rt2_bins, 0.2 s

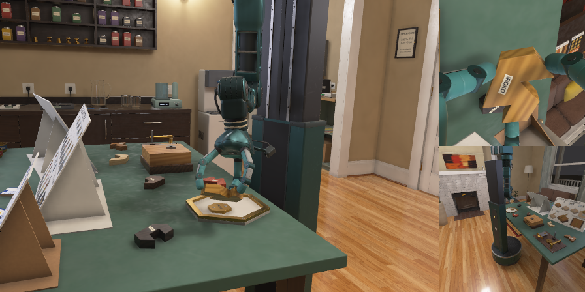R 291 181 108, 46 35 -82, 74 36 57, 75, tips 0 -27 153, 40 23 153, -56 32 153. Base. Camera 851 826 386, -62 -76 -20, -78 63 3

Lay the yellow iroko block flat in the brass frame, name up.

0 90 128 124 129 155 99 150 128 128 128 128 128 128 128 128 128 128 128 128
